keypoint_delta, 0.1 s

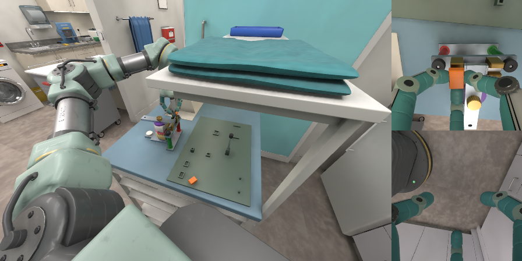R 482 426 -160, 0 100 0, 81 0 -59, 70, tips 0 -43 147, 38 22 147, -37 21 147. L -106 330 523, 0 100 0, 29 0 -96, 17, tips 0 18 146, 16 -9 146, -12 -7 145. Base. Head 34 40. Camera 482, 0 65 76, 100 0 0

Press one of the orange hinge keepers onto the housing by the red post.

R500500500504500498496500503t500500500i499500499m500500500 L493505501508500510518501481t500491496i492509495m504502498 B500500500
